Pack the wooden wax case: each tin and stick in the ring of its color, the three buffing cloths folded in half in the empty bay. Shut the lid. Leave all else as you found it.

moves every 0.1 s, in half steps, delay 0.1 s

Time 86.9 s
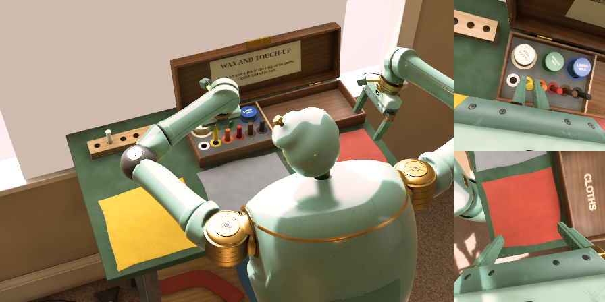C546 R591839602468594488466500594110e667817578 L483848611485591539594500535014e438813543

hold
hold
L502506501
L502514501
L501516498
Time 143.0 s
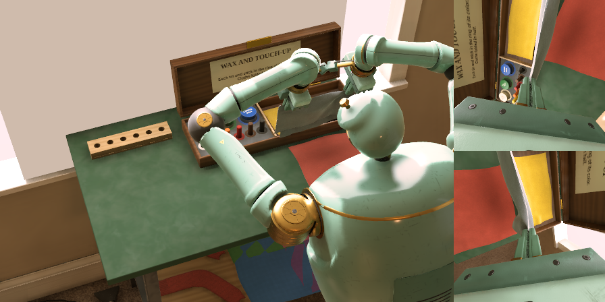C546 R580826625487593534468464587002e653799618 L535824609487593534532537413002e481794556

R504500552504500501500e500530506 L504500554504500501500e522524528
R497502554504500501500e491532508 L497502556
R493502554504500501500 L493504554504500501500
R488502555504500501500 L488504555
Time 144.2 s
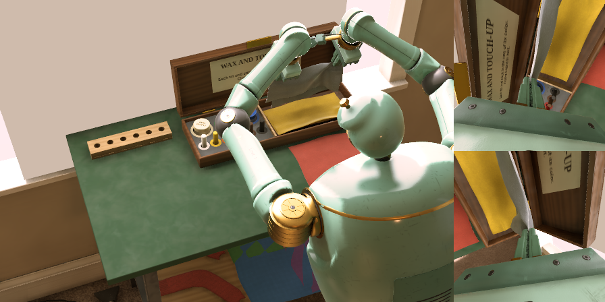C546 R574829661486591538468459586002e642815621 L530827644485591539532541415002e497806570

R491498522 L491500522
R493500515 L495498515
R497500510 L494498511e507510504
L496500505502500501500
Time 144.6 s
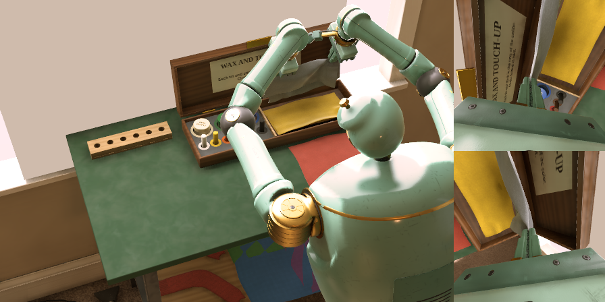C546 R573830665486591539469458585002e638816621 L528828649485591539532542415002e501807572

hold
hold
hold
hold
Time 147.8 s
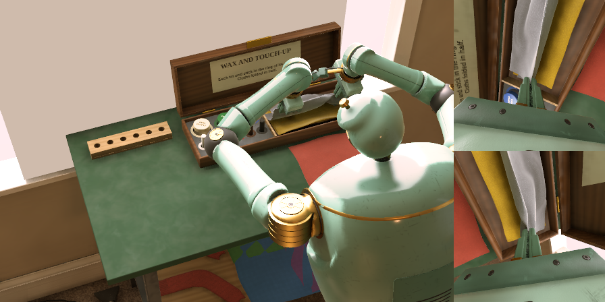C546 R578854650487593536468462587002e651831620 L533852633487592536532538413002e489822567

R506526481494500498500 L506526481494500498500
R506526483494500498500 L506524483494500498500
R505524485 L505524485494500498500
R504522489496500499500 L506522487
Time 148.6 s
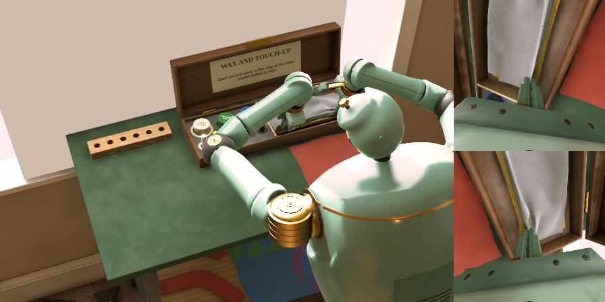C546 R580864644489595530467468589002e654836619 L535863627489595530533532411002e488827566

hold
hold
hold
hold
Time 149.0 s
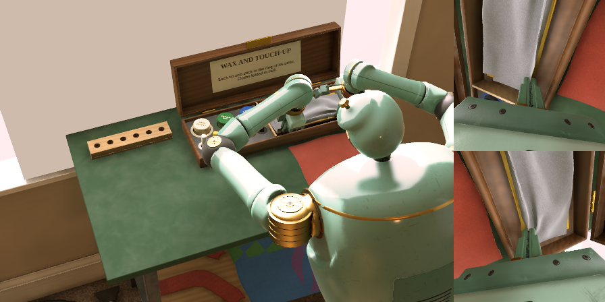C546 R580866643489595529467469589002e654837619 L536864627489595529533531411003e488828565

R499494502 L499494502
R499488504 L499488504e504500501
R498482506 L498482506
R498476508502500501500 L498476508502500501500
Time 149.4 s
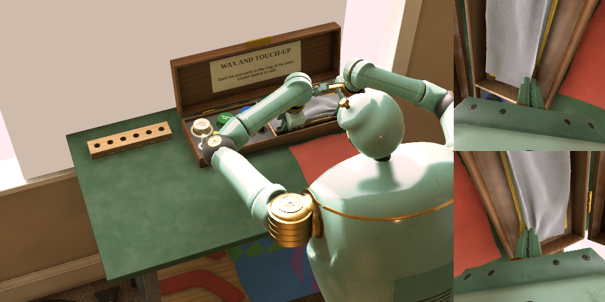C546 R580864644489595529467469589002e654836619 L535863627489595529533531411002e488827566

R495470509504500501500e491488503 L496470511504500501500
R494466513e488486505 L496468513
R494464517504500499500e485478506 L493466516504500501500
R494462519505502497500e484474505 L491462520
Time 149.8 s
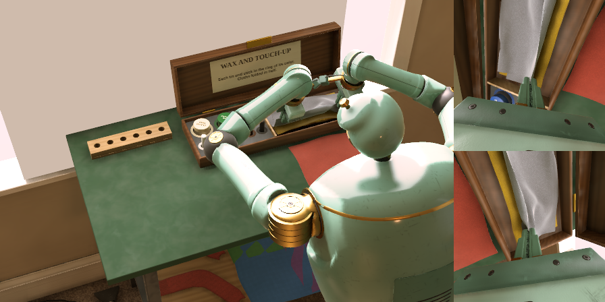C546 R579858647489595531467467589002e652833620 L534857630489595531533533411002e489824567

R491460520507502498500 L491460520504500501500
R491460522507502498500 L493460523506500502500
R490462524507502498500 L492460525506500502500
R491462522505502497500 L490460524505500504500
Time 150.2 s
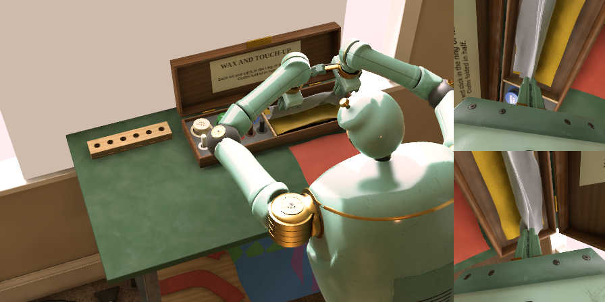C546 R577850652491593535468464588002e648827621 L533848635488593533533535412002e491820568

R491462522506502496500 L491462522505500504500
R493464523509504492500 L493464523505498504500
R492466525509506490500 L490466524503498505500
R492466525509506490500 L490468524503498505500
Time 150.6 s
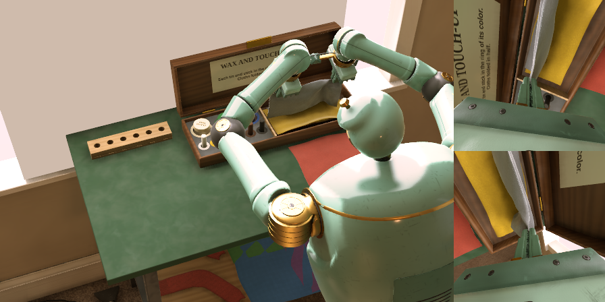C546 R575842657496592539468462587002e643821621 L530840641485592536532539414002e494815570

R491470520509504490500 L491468522504498506500
R492472518509504490500 L494472519
R495476515507504492500 L495476515503500503500
R496480511506504494500 L496480513503500503500
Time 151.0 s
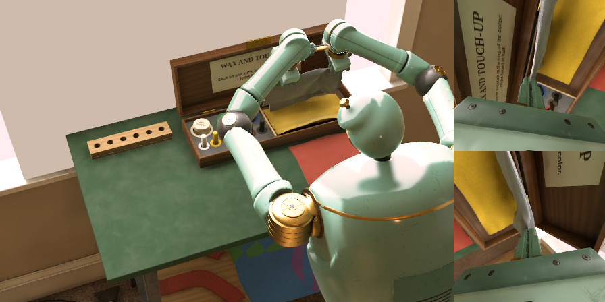C546 R573836662505589545468459586002e636814621 L529834646482591537532541414002e498811571

R497486510e488482498 L497486510
R496490505503502497500e494482498 L496490505501498503500
hold
L500496500
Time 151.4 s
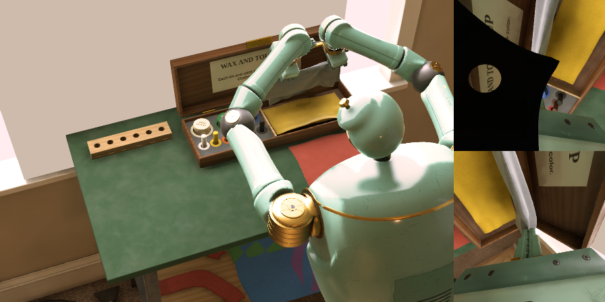C546 R572833664509588547469458585002e633810620 L528832648480590538532542415002e500809572

hold
hold
hold
hold
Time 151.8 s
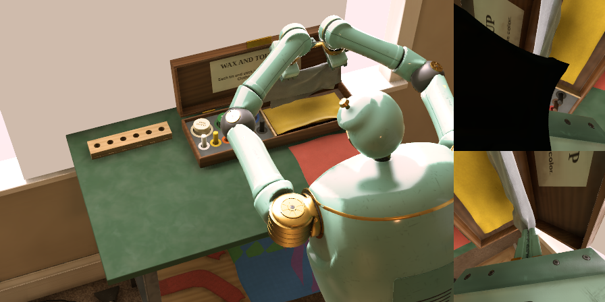C546 R572833664508588547469458585002e633810620 L528831648480590538532542415002e501809572

hold
hold
hold
hold
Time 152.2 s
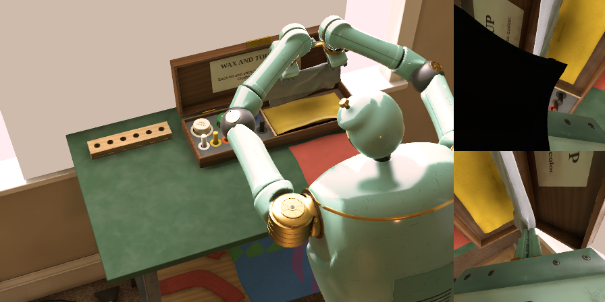C546 R572833664508588547469458585002e633810620 L528831648480590538532542415002e501809572

hold
hold
hold
hold
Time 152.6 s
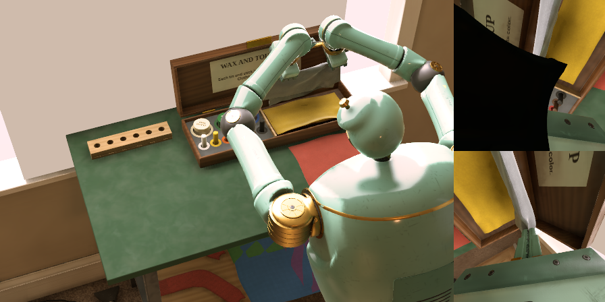C546 R572833664508588547469458585002e633810620 L528831648480590538532542415002e501809572

hold
hold
hold
hold
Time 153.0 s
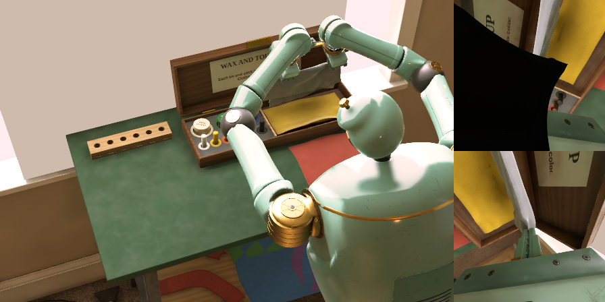C546 R572833664508588547469458585002e633810620 L528831648480590538532542415002e501809572

hold
hold
hold
hold
R499502504 L499504502
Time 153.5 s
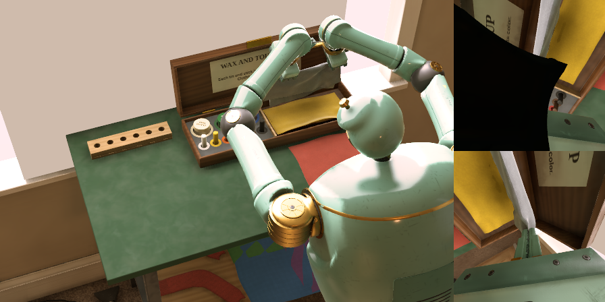C546 R572833664508588547469458585002e633810620 L528831648480590538532542415002e501809572

R498508508499498502500 L498508506
R496512511499498504500 L496512511
R498516514501498504500 L496514513
R497518510 L495516509
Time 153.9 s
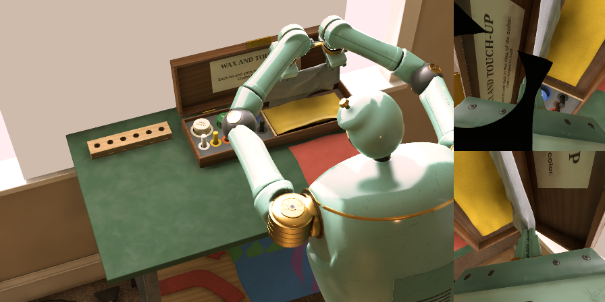C546 R572835666506589546469458585002e633812620 L527834650480591537532542415002e501810573

R499518504499500502500 L497518503
R499516496 L501516496
R503514490 L503514490
R507510485 L505512485
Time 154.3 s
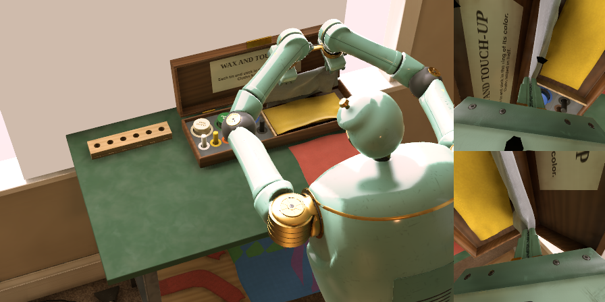C546 R571840667505589546469458585002e633816621 L527838651480590538532543415002e501813573

R507508484 L508510482
R508508482 L509508480
R509508480 L506506481
R507510479 L506510481
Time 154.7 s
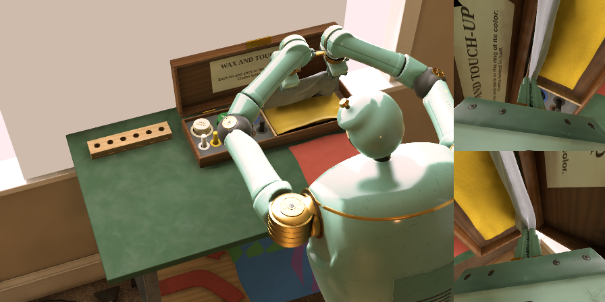C546 R573842663505589546469458585002e636817621 L528840647480590538532543415002e498815572

R507512479 L507514479
R509514480 L507514479
R509514480 L507514479
R509516480498500499500 L509516478496500499500
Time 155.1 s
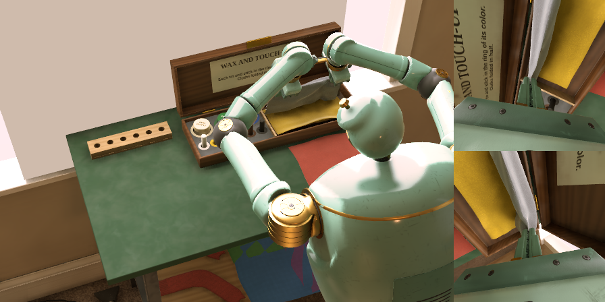C546 R574845659505589546469458585002e639818621 L530843643480590538532543415002e496816571

R507518477496500499500 L510518476494500498500
R508520475494500498500 L509520473494500498500
R511520474495500496500 L509518473496500499500
R510520476495500496500 L510520476494500498500e493514496
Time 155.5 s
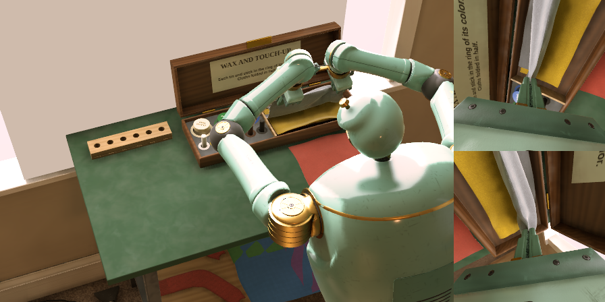C546 R576849654506590544468460586002e642819621 L532848637481592535532540414002e493817569

R509518478494500498500 L509520478494500498500
R509520480494500498500 L507520479494500498500
R507522477494500498500 L507522477494500498500
R507522479494500498500 L507522479494500498500
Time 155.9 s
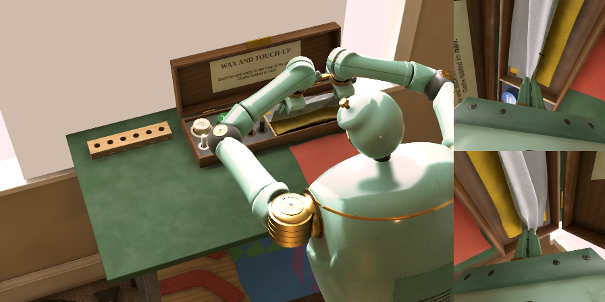C546 R578854649507591540467464588002e644819621 L533853633482593531533536412002e492820569

R509522480494500498500 L509522480494500498500
R508522482494500498500 L508522482494500498500
R506520483494500498500e503514499 L506520483494500498500
R505518485494500498500e501514498 L505518485495500496500
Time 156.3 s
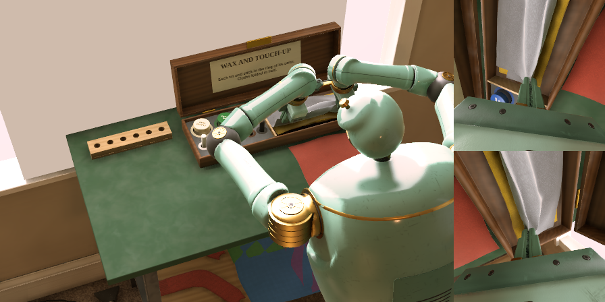C546 R580859645509593536467468589002e646821621 L535858629484595528533532411002e491822568

R504518489494500498500 L504518487495500496500
R503518490 L504518489496500499500
R503518490497500497500 L503516490496500499500
R503514490497500497500 L502512492496500499500
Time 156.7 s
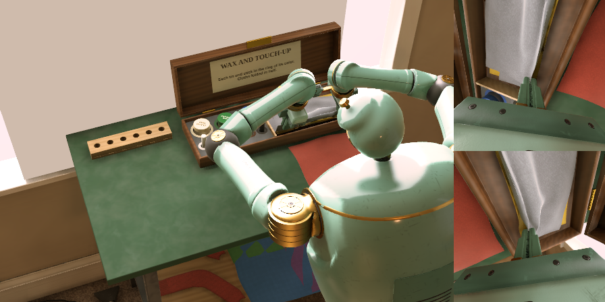C546 R580864643510594533467472590002e646824621 L536862626485596524534528410002e490824567

R502508492496500499500 L502508492
L501506496498500499500
L500504500
hold
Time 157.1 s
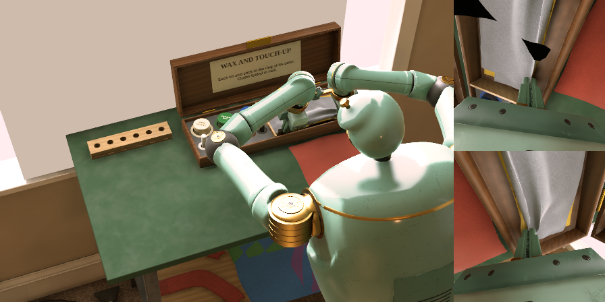C546 R581865642511595531466474591002e646825621 L536864625486596523534526410002e490825567

hold
R499494502 L499494502
R499486504 L499486504
R498480506502500501500 L498480506
R498474508 L498474508502500501500
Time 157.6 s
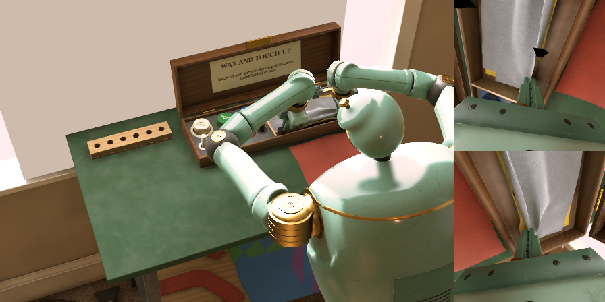C546 R581864642511595531466474591002e646824621 L536863626486596523534526410002e490824567

R496466511504500501500 L496466511504500501500
R493462515 L493462515504500501500
R493460516504500501500 L493460516504500501500
R494456519506500502500 L491454520506500502500
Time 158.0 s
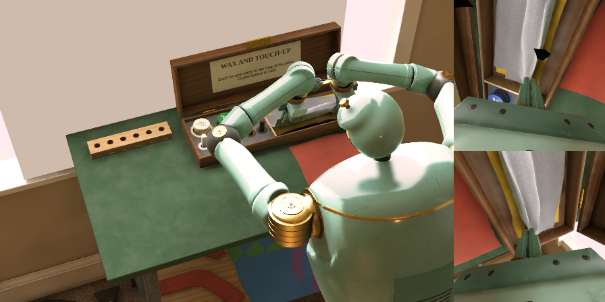C546 R580858645510594533467472590002e645819621 L535856629486596524534528410002e491820568

R493452521508500502500 L493452521507500504500e511482506
R491450520507500504500 L493450521507500504500
R492448518508500502500e490480499 L494450519508500502500
R496448513506500502500e490478499 L493448515506500502500
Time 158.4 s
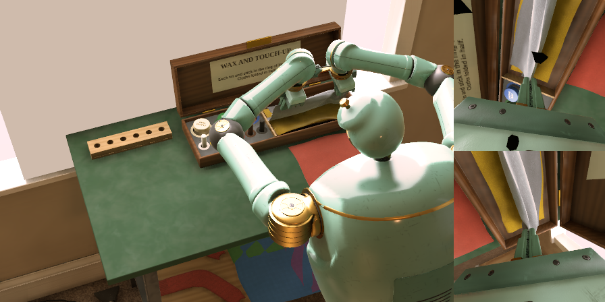C546 R578847650508593537467468589002e643814621 L533846633484595528533532411002e493815569

R498442508506500502500 L495442509506500502500
R499440502 L499440504
R501446492504500501500 L502444492504500501500
R504452482504500501500 L503452484503500503500
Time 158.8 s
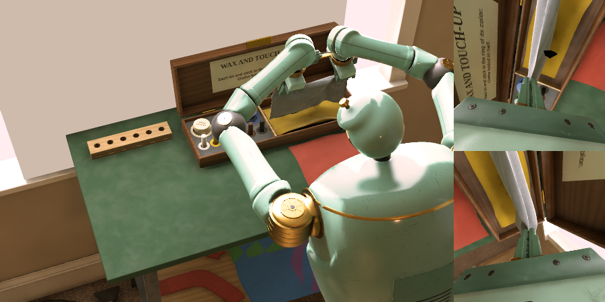C546 R577835652507591540468464588002e641807621 L532834636483593532532536412002e495807569

R506464468 L504466470
R509476454e516452489 L507476454
R510486444498500499500 L508484442498500499500
R512490437496500499500 L510490436496500499500
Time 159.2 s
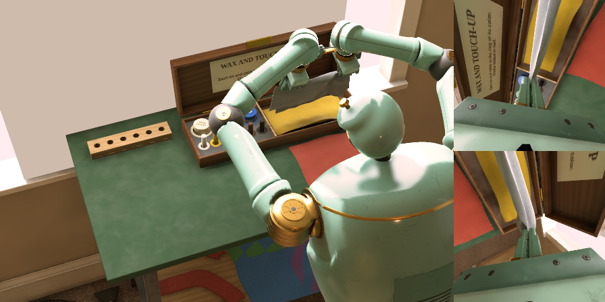C546 R578827646507591542468462587002e644797619 L533826629482592534532538413002e493800566

R511494434 L509494434
R507496435496500499500 L505496434496498499500
R501498439 L499498439494498498500e475486475
R493498443496500499500 L493500443
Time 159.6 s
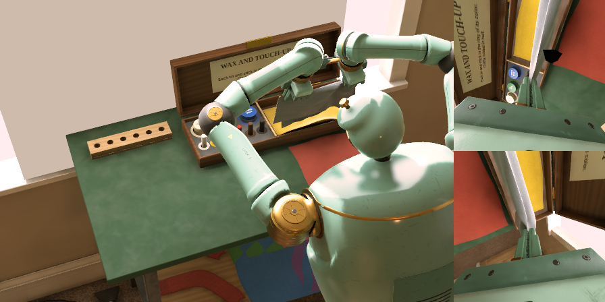C546 R580826632507591541467464587002e647789616 L535824615482593533532537413002e487794560

R483500448 L483502448496500499500
R476500452e469484492 L474502451
R466502457498502499500e456488492 L464502457
R455506462 L455504462498500499500
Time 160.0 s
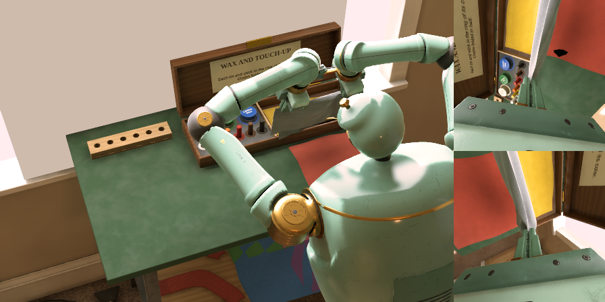C546 R576826620507592539467465588002e643784614 L532824604483594531533535412002e480792554

R445508467498500499500 L448506466
R440508470 L440508470496500499500
R437508473 L437508473
R435508474 L435508474
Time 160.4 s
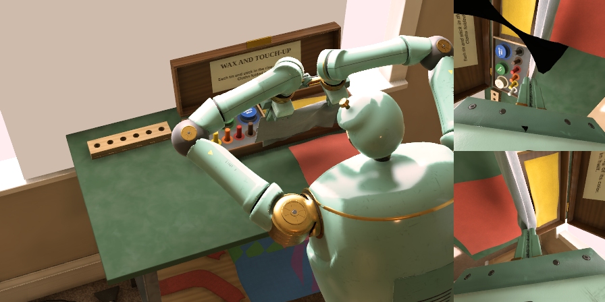C546 R565827613509592538467467589002e630782611 L520826597484594530533534412002e470795544

R435508474498500499500e432510482 L435508474
R435508474e435516481 L435508474e467532452
R435508474 L435508474497500501500
R435508474499498502500 L435510474
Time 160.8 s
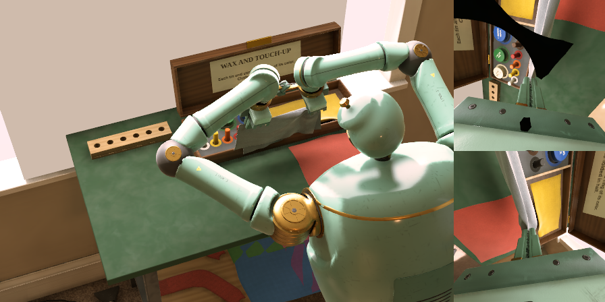C546 R550829608509592537468468589002e615784607 L506828591484594530533533412002e462801533

R438506476 L439506474
R440508476 L443506475
R446508478500500500500 L448506479498498499500
R453506483 L453506483
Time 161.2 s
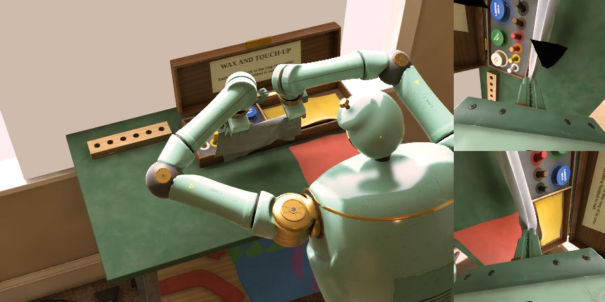C546 R536831602509593537467468589002e601786600 L492830586484594529533532411002e456807521

R459504484499500502500 L459506484
R464504486 L465504484
R472504489 L473502487
R478502491500498500500 L478502491
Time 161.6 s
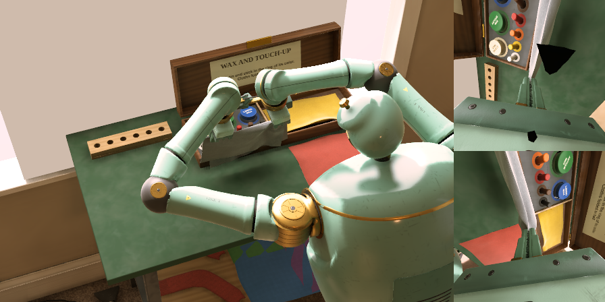C546 R527833599509593536467469589002e592788593 L482831583484595528533532411002e454810513

R484500493 L484500493
R489500494 L489500494498500499500
hold
hold
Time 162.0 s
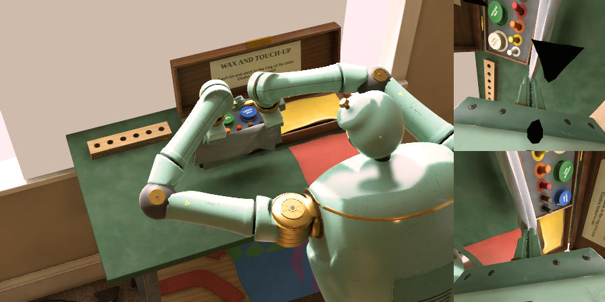C546 R523833597509593536467469589002e589790590 L478832581484595527533531411002e454811510

R500498500
hold
hold
hold
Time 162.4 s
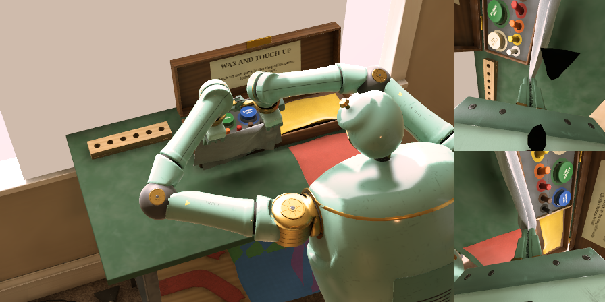C546 R522833598509593536467469589002e589790590 L478832581484595527534531411002e454811510

R501506498 L500506500
R500512500 L500512500
R500518500 L500518500
R502522501e501520511 L500522500
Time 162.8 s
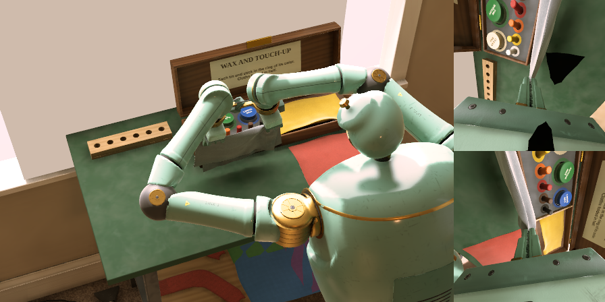C546 R522835598509593536467469589002e588791590 L478833581484595527533531411002e454812510

R502524501 L501524498
R501524498 L503522499500502500500
R502520492 L502518492
R506516487498500499500 L505516485
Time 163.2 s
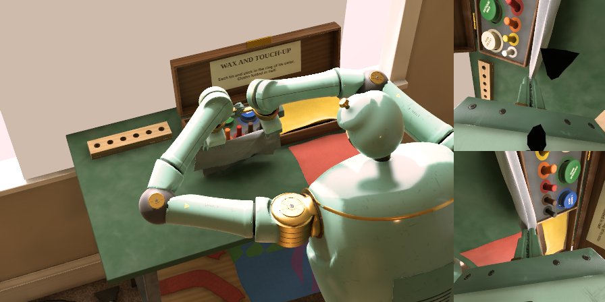C546 R522840598509593536467469589002e588794592 L478839581484595527533531411002e453814509

R508512482 L508512482
R509512478 L509510478498500499500
R512510477498500499500 L510510476496500499500
R512510477496500499500 L510512476
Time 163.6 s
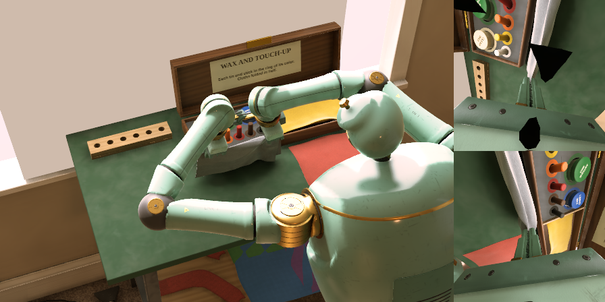C546 R523844594509593535467469589002e589795593 L479842578484595527533531411002e453816505

R511512474496502499500 L511512474496500499500
R509514471494502498500 L511514472494500498500
R511514472494500498500 L509514471495500496500
R511516472494500498500 L511516472495500496500
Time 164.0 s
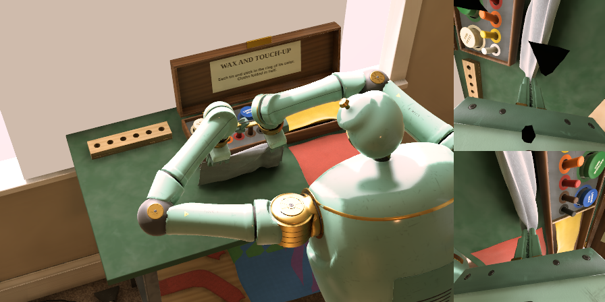C546 R526847588510594532467472590002e589795593 L481845572485596524533528410002e453816502

R511518472494500498500 L511518472494500498500
R511520474495500496500 L511520472494500498500
R510522476493500496500 L511522474492500498500
R511524474492500498500 L508524475492500498500
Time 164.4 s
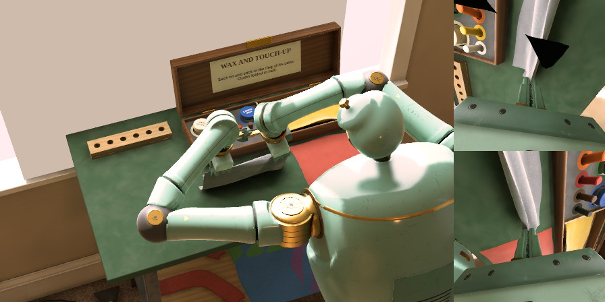C546 R528851583512595529466477591002e589796594 L483849566487597520534524409002e453817497

R510526476492500498500 L510526476492500498500
R510526476492500498500e498522506 L511526474492500498500
R510526476490500497500e498522506 L510524476492500498500
R509524478490500497500e498522506 L509524478490500497500
